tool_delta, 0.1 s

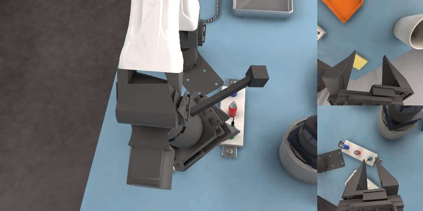R 77 564 327, 44 87 23, 45 1 -89, 28. L 27 511 -166, 4 100 0, 52 -2 -85, 75. Camera 1470, -6 83 55, 100 7 0

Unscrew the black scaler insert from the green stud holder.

R501498500479500536500 L500500500
